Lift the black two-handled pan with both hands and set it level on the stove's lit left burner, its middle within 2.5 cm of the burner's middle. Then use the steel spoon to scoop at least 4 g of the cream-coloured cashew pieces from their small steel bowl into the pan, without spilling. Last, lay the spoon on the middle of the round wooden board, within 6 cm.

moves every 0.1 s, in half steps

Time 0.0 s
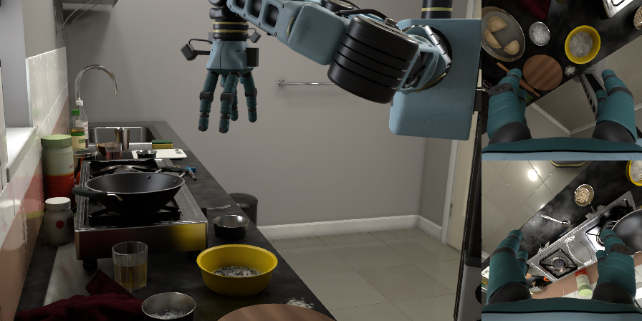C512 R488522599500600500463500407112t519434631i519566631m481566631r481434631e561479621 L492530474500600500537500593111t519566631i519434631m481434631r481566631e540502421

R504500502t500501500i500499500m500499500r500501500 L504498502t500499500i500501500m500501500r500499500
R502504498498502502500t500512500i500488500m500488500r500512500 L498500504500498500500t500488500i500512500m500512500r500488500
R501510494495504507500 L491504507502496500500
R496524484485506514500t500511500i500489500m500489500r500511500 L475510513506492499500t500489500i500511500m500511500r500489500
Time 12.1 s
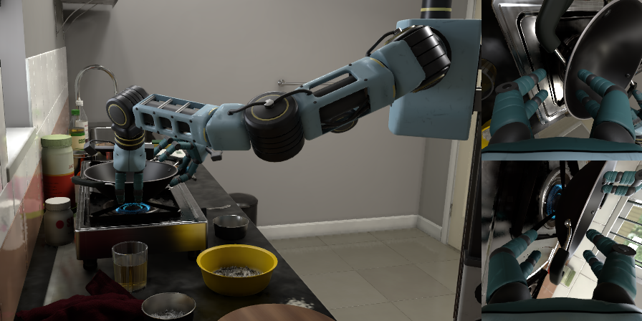C512 R450576574424546455476415453070t519457631i519543631m481543631r481457631e567544613 L438577526489587547488452587044t518530631i519470631m481470631r481531631e513531465

R541480522 L508468485
R549476529 L510458481
R556474532502498502500 L512452479502500500500
R558470534511492505500 L514448484506496497500
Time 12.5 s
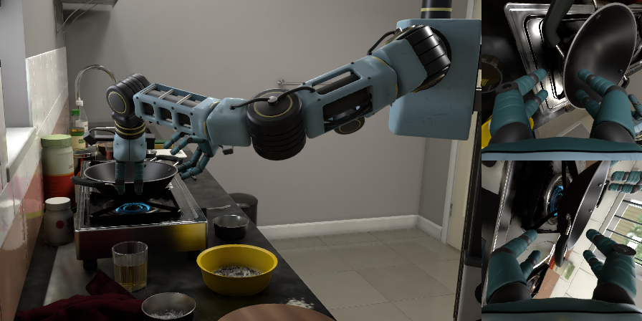C512 R458573579424546455477415452070t519457631i519543631m481543631r481457631e574546621 L439570522489587548488451586044t518530631i519470631m481470631r481531631e513530461

R561470538525482509500 L522446496515492494500
R563470545542472513500 L530444515525488487500
R566470551561460519500 L540444532536482482500
R566470553573452524500 L548446549545478473500
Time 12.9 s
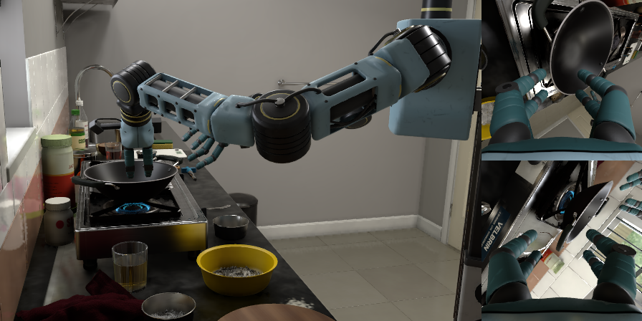C512 R469568586427552455493429430070t519457631i519543631m481543631r481457631e582544632 L444561525491580560477440576044t518530631i519470631m481470631r481531631e515530457

R560470552580444527500 L553446561555472468500
R553476546580440527500 L557448564558470459500
R541480542577436526500 L557450562557470455500
R534484534575434526500 L557454556557470449500
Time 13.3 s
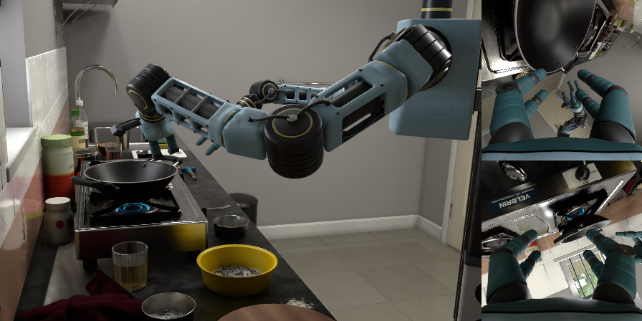C512 R477564594433561457530470410070t519457631i519543631m481543631r481457631e587537641 L453552536494558581450428548044t518530631i519470631m481470631r481531631e520535453

R526486531575432524500 L554454550555472448500
R523488530571434524500 L549458543549474448500
R521488526567440521500 L544462533543478453500e530538499
R519490522556450518500 L535468524534482460500
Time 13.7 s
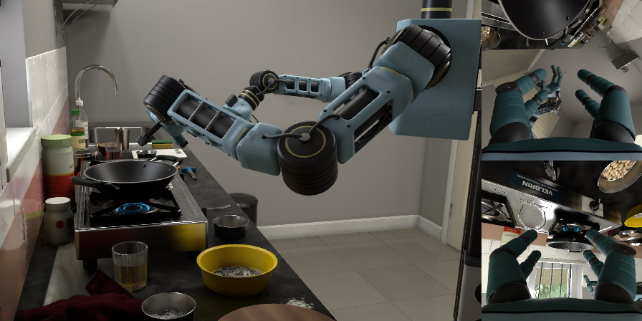C512 R480563599439568460561507421070t519457631i519543631m481543631r481457631e587531645 L460545543494538592427435522044t518530631i519470631m481470631r481531631e525541451

R514492517542462513500 L526478517525488471500
R509496511527476509500 L515484510516492482500
R504496504513488505500
L504496502504500496500
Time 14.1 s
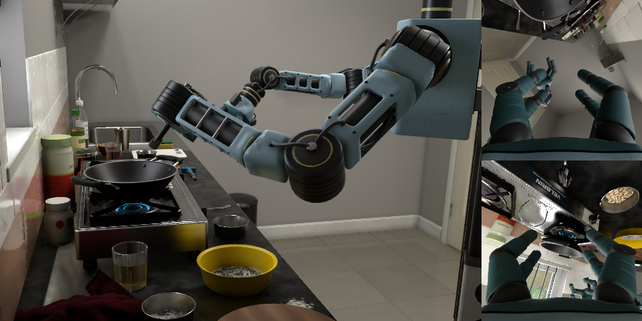C512 R482562601442572463573526437070t519457631i519543631m481543631r481457631e587528646 L463542545493528596418444510044t518530631i519470631m481470631r481531631e528545450

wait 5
L502500500
hold
hold
hold
Rt500499500i500501500m500501500r500499500
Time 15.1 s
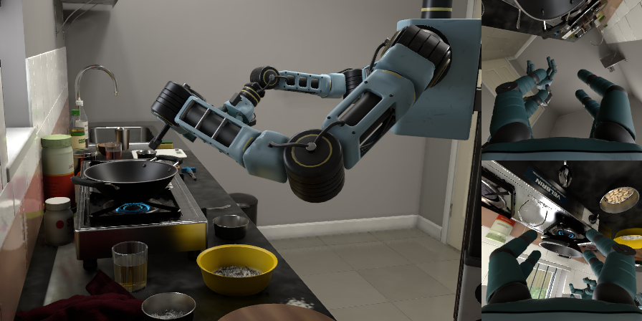C512 R482562601442572463573526437070t519457631i519543631m481543631r481457631e587528646 L463542545494528596417445510044t518530631i519470631m481470631r481531631e528545451

Rt500494501i500506501m500506501r500493501
Rt500486501i500514501m500514501r500485501
Rt500482501i500520500m500520500r500480500
Rt500483499i500518499m500518499r500482499
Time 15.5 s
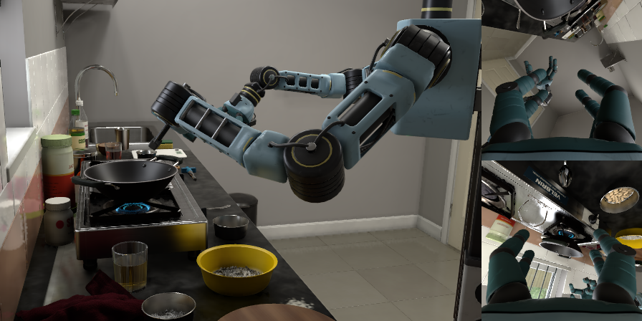C512 R482562601442572463573526437100t519442632i519558632m481558632r481442632e587528646 L463542545494528596417445510044t518530631i519470631m481470631r481531631e528545451

hold
Rt500495499
hold
hold
R500500500506492501500t500511500i500489500m500489500r500511500 L504496502503500492500t500491501i500506500m500504501r500495500
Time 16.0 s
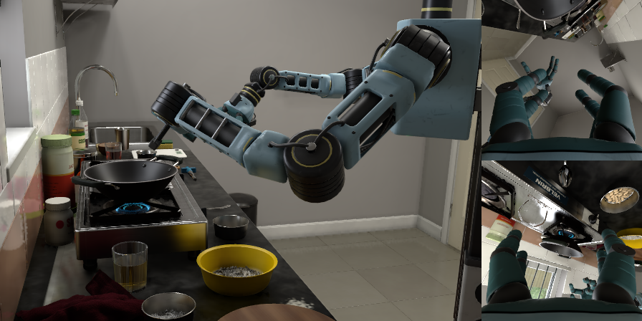C512 R482562601442572463573526437112t519434631i519566631m481566631r481434631e587528646 L463542545494528596417445510044t518530631i519470631m481470631r481531631e528545451

R498500500514482502500t500512500i500488500m500488500r500512500 L506494503508498481500
R496502504525466505500t500511500i500488500m500488500r500512500 L513490507516498464500t500495500m500505500r500495499
R497502508535452510500t500511500i500489500m500489500r500511500 L517486508524498447500t500497500i500506500m500505500r500494500
R498504514546438513500t500511499i500489500m500489500r500511500 L521482512532500430500m500506500r500495500
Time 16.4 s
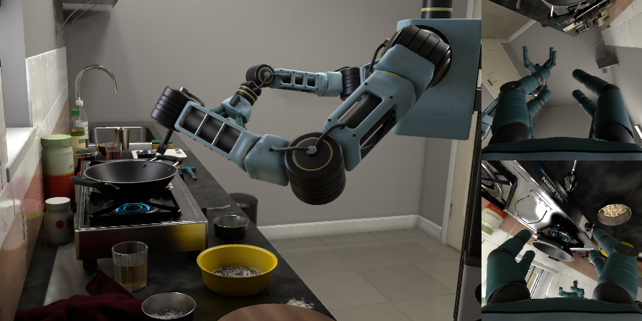C512 R481563601446575463581535453090t519448631i519553631m481553631r481447631e584527645 L464541546497521598409460506030t518523631i519476631m481474631r481526631e529546452

R498504516554428516500t500511495i500489496m500489496r500511496 L526480515537500417500t500499500i500502500m500501500r500499500
R496504521558420518500t500512488i500489491m500489491r500511491 L528480515538502411500t500495499i500507498m500506499r500494499
R496506521560416517500t500516483i500486485m500486485r500514485 L528478515538502407500t500499500i500501500m500502500r500498500
R496506519556414518500t500514485i500485484m500485484r500515484 L528478515536504407500
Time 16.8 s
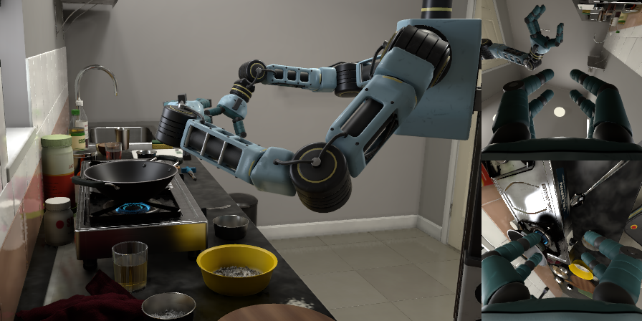C512 R480564605456583467585551514053t518467618i519537622m481537622r481464622e580524644 L469536549502496600401516503022t518520631i519481631m481479631r481521631e532550454

R496508517554414516500t500510489i500487487m500487487r500512487 L528478515534506406500
R494508515550412515500t500508493i500491490m500491490r500509490 L530478515532506406500
R494510515548410513500t500508497i500492494m500492494r500508494 L530478515530508406500i500499500
R494510515546408513500t500503498i500492496m500492496r500508496 L530478515530508406500e531524505
